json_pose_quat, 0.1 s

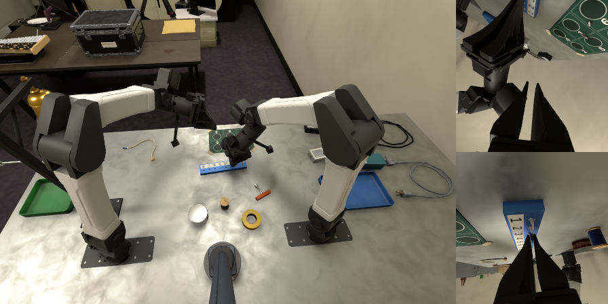R 317 -64 830, -19 58 -79, -95 -31 0, 6. L 403 -1 941, -8 -93 -35, 94 5 -34, 12. Camera -86 -7 1437, 60 -6 -80, -9 -100 0
{"right": {"position": [0.317, -0.064, 0.830], "rotation": [0.190, -0.765, 0.556, 0.265], "gripper": 0.006}, "left": {"position": [0.403, -0.001, 0.941], "rotation": [0.303, 0.491, 0.657, -0.484], "gripper": 0.012}}

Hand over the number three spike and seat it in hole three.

{"right": {"position": [0.318, -0.063, 0.830], "rotation": [0.191, -0.764, 0.556, 0.268], "gripper": 0.004}}
